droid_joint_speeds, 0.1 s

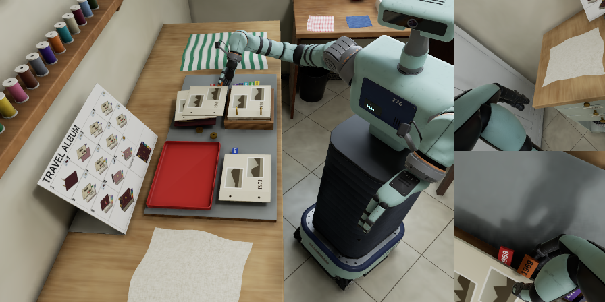R joints -16 53 51 98 -117 101 -79, 362 -573 969, 88 46 -13, -11 -5 -99, 18, tips 13 26 104, 20 56 106, 6 56 105. L joints 104 83 -56 107 123 -109 85, 497 259 1205, 0 0 -100, -100 0 0, 81, tips 13 10 103, 18 -89 104, 3 -90 105. Torso joints 224. Base. Camera 903 391 1798, -32 -58 -75, -82 56 -8

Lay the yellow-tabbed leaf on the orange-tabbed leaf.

[-0.08, 0.06, 0.01, -0.02, 0.00, 0.03, -0.07, 0.79, -0.003, -0.011, 0.002, 0.000, 0.000, 0.000, 0.000, 0.000, 0.000, 0.00, 0.00, 0.00, 0.00, 0.00, 0.00, 0.00, 0.00, 0.000, 0.000, 0.000, 0.000, 0.000, 0.000, 0.000, 0.000, 0.000, 0.000, 0.000, 0.000, 0.00]
